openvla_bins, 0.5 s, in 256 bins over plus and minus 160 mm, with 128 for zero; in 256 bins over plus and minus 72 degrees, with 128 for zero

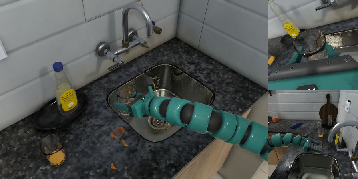R -36 41 964, -70 -11 70, 66 -46 59, 69. Camera 806, 0 -71 -71

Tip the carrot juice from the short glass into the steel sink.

62 173 96 133 118 114 137
